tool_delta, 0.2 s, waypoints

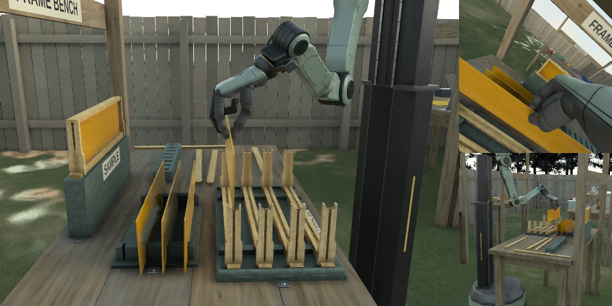R 1 197 951, -10 99 0, -99 -10 -7, 0, tips 20 47 148, 31 65 150, 9 64 149, -14 48 72. Base. Camera 440, 0 26 97, 100 0 0

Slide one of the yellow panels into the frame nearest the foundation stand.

R498499506500503500501t501513495i499494498m499493497r500500500 B500500501
